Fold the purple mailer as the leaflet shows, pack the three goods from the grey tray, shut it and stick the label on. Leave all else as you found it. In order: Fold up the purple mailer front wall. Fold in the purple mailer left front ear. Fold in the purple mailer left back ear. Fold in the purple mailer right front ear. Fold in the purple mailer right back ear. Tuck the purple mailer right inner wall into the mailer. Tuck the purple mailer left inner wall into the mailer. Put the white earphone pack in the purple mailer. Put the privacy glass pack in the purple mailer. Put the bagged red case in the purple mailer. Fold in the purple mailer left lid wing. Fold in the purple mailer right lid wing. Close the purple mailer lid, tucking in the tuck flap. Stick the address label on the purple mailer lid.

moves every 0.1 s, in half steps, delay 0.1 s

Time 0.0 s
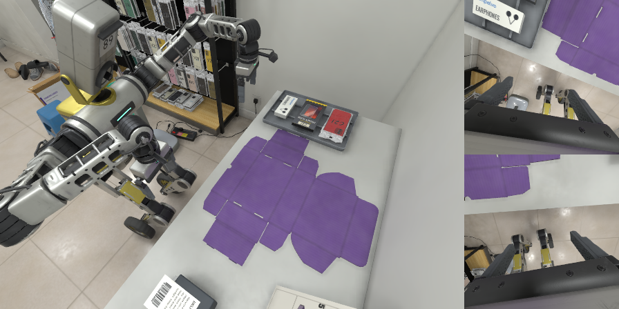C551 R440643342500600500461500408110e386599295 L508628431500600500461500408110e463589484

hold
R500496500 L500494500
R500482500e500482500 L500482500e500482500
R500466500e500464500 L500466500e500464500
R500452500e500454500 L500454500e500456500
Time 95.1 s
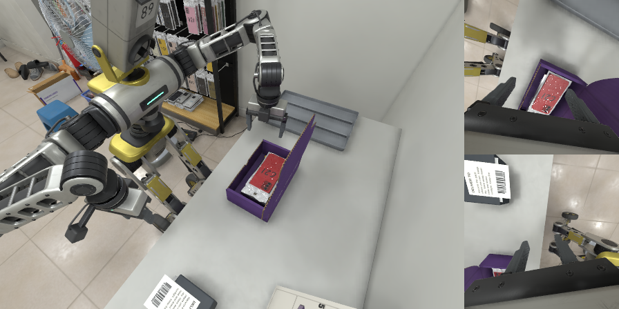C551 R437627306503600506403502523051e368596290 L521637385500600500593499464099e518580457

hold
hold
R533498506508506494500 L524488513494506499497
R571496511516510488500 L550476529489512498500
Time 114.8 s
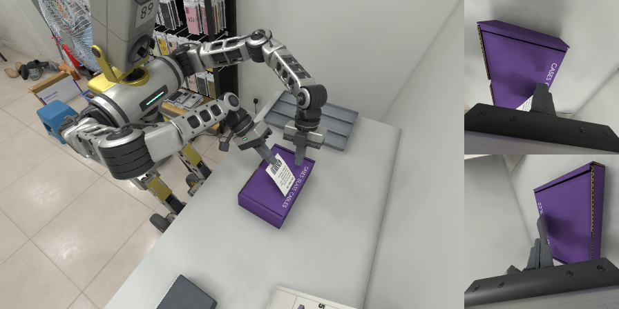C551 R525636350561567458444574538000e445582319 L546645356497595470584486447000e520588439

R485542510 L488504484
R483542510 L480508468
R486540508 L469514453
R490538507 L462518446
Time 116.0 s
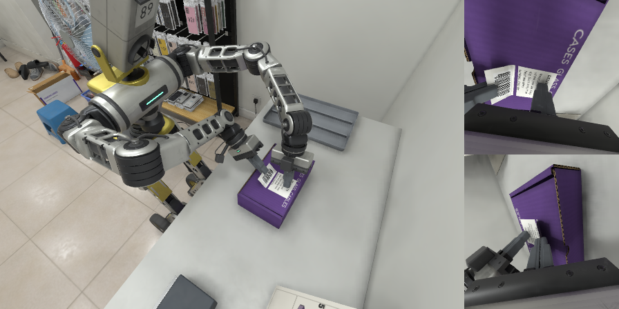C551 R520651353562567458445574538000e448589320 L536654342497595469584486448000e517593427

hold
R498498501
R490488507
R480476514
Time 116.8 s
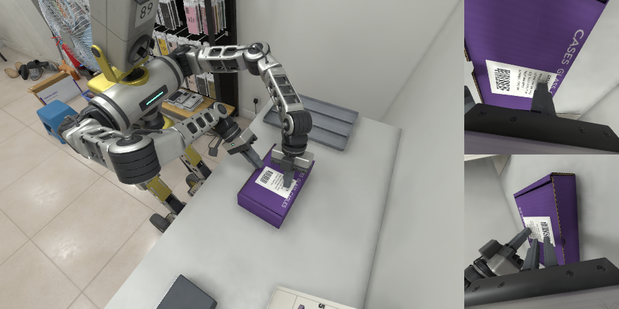C551 R515645356562567459444574537010e447585320 L536654342497595469584486448000e517593427

R459478446513500518500 L476478515e501472522
R451472437513500522513 L463486524
R448470434516500526500 L466504524
R449474435517500525508 L477516516
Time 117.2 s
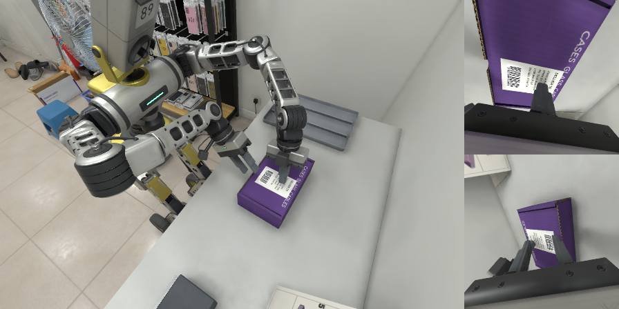C551 R506640346553577464436564543042e435581309 L531651345496595470584487448000e517589431

R455478443514500520500 L489524508
R464482457509500516500 L495526503
R481490477504500509500 L498518501
R496498491 L498512501
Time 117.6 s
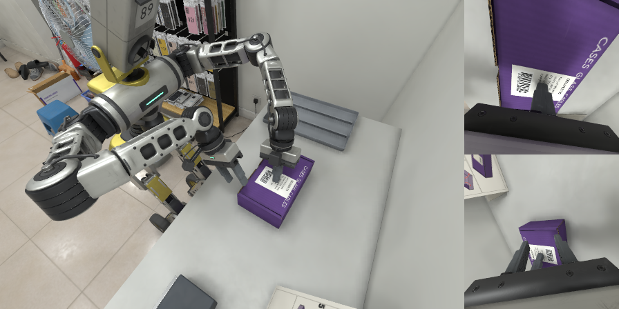C551 R497635334540587473427548549050e422581300 L528655347497595469584486448000e518589434

L497498502
L492482506
L477478516
L463484524
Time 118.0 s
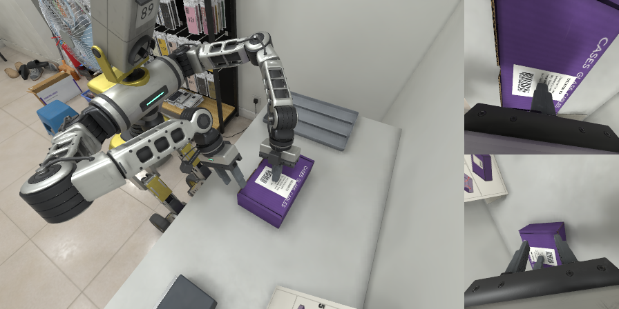C551 R496635333539588474427547549050e421581299 L528653348496595470584487448000e518588434

L466504524
L474516516
L489526508
L497526502
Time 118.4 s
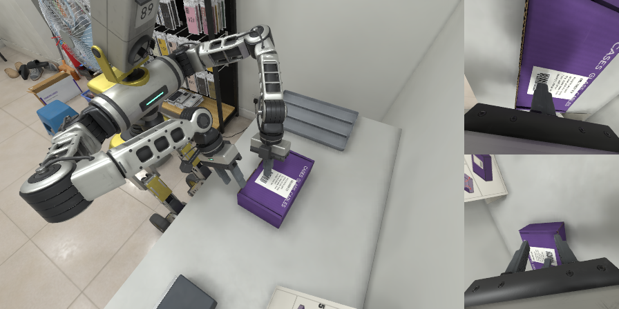C551 R496635333539588474427547549050e421581299 L521653352496595470584486448000e519585439

L500518500
hold
R502502499501500502500
hold
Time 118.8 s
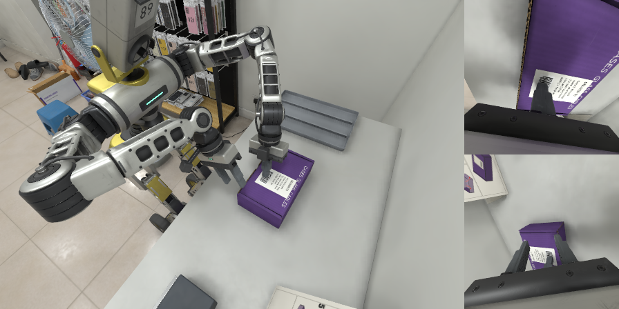C551 R496634333539588474427547549050e421581299 L520655352497595469584486448000e519586439

hold
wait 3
R502500496
hold
hold
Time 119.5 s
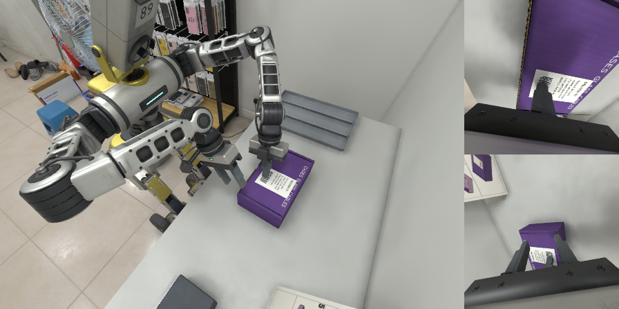C551 R496634333539588474427547549050e421581299 L520655352497595469584486448000e519586439

hold
R496498491500500500506 L500494500
R489494481500500500515 L501472502501500502510
R480488472 L503444508500500500507e493470515
R477486467500500500509 L507430520500500500509
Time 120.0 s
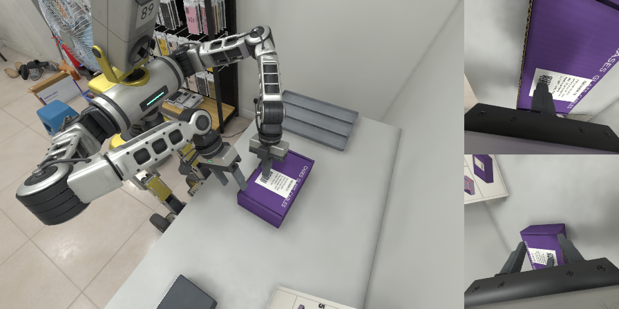C551 R495634330539588474426547549065e419581298 L520653352496595470584487448010e519585440

R475486464 L520444545
R477488465500500500506 L532466573500500500530
R482488471 L536482589
R485490479 L537488591500500500517
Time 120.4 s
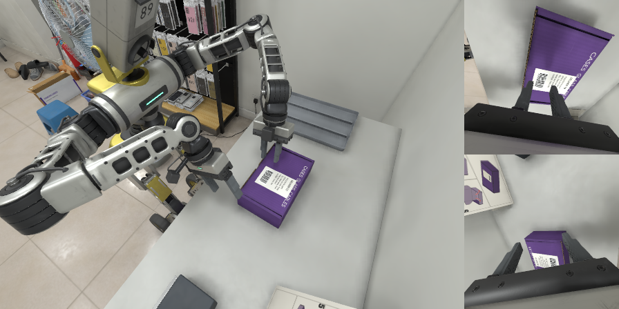C551 R489631322539588474427547549080e409582294 L525641364496595469584486448036e519581455

R491496487 L537492591e494506582
L537490591500500500517e489506579
L537490591e487512575
L536492589501500502510
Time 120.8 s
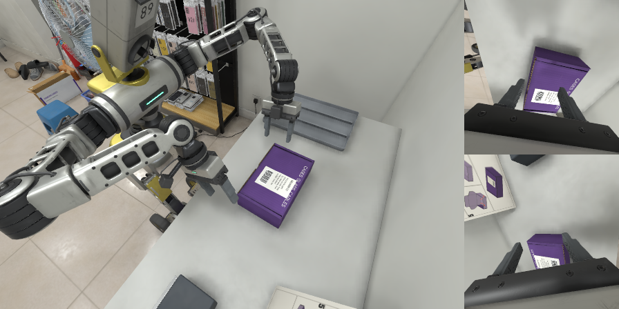C551 R488630320539588474427547549080e407582293 L533639382497595469584486448070e518582469

L531494576
L523494557
L512496531502500499500
hold
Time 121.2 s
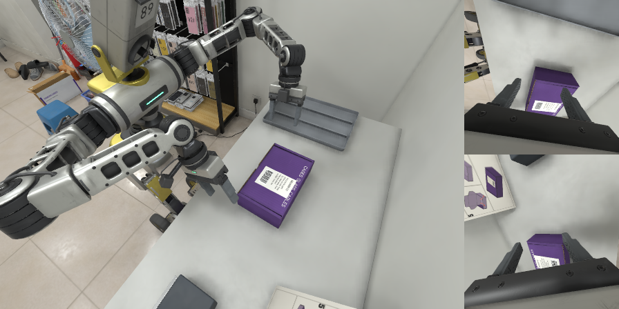C551 R488630320539588474427547549080e407582293 L540637399496595469584487448080e514586483

hold
hold
L501500502
hold
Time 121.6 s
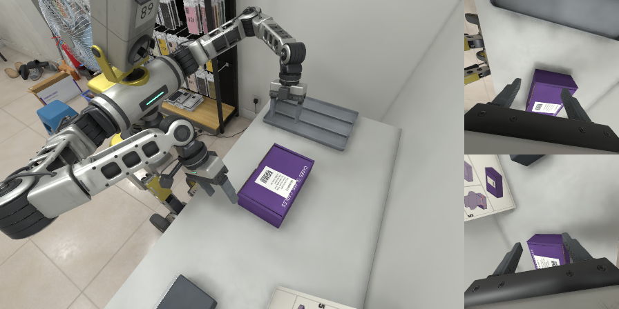C551 R488630320539588474427547549080e407582293 L540637399496595470584487448080e514586483

hold
R500498500
hold
hold
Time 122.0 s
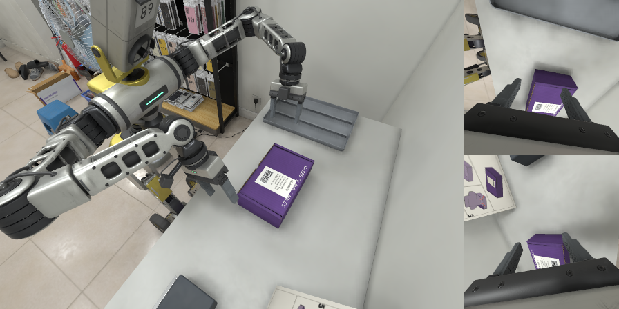C551 R488629320539588474427547549080e407582293 L540637400496595470584487448080e514586483

hold
hold
hold
hold
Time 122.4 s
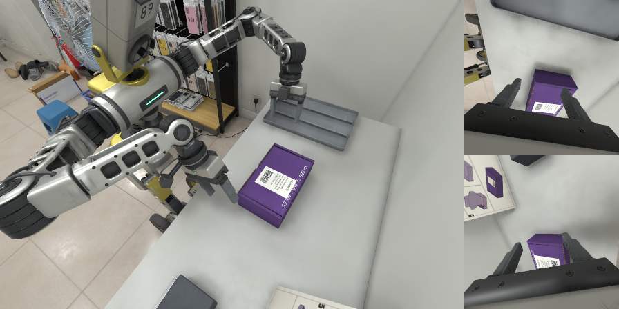C551 R488629320539588474427547549080e407582293 L540637400496595470584487448080e514586483

hold
hold
hold
hold
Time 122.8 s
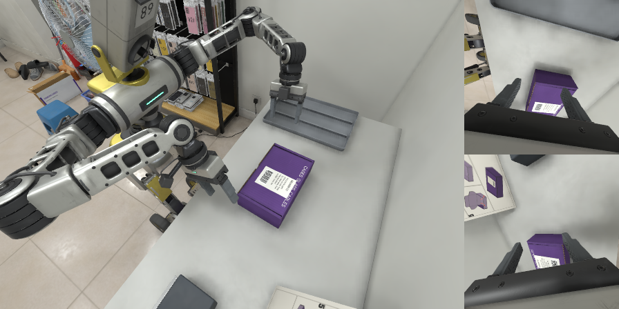C551 R488629320539588474427547549080e407582293 L540637400496595470584487448080e514586483

done
